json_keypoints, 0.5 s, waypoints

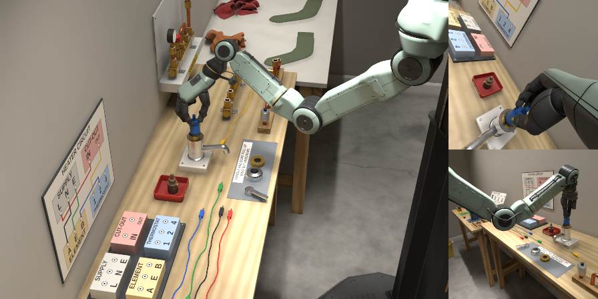R 652 -361 191, 0 0 -100, 99 14 0, 15, tips 19 37 148, 30 70 150, 8 73 150, -13 52 68. Base. Camera 866 1448 1471, -14 -78 -61, -98 18 -1
{"arm": {"points": [651.9, -361.4, 311.5, 634.6, -363.5, 191.4, 669.7, -358.7, 191.5], "thumb": [19.3, 36.9, 148.5], "index": [30.3, 69.7, 150.1], "middle": [7.9, 73.1, 150.2], "ring": [-13.3, 52.0, 67.5]}, "base": [0.0, 0.0, 0.000]}

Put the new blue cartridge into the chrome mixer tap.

{"arm": {"points": [652.9, -360.7, 300.8, 643.1, -362.2, 180.7, 663.2, -358.6, 180.8], "thumb": [18.8, 45.0, 146.5], "index": [29.6, 67.1, 149.3], "middle": [7.8, 67.1, 147.2], "ring": [-13.3, 52.1, 67.6]}, "base": [-0.1, 0.0, 0.000]}
